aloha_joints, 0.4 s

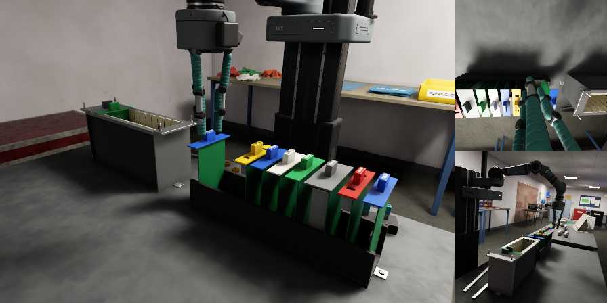R joints 13 -31 67 63 -16 59 -43, 666 113 253, -1 -1 -100, 71 -70 0, 27. Torso joints 971. Base. Camera 1069 476 408, -74 -57 -36, -62 79 2
[0.218, -0.533, 1.162, 1.102, -0.282, 1.038, -0.757, 0.21, 0.971, 0.000, 0.000, 0.000]

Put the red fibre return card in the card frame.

[0.166, -0.598, 1.137, 1.165, -0.264, 0.990, -0.448, 0.24, 0.971, 0.000, 0.000, 0.001]
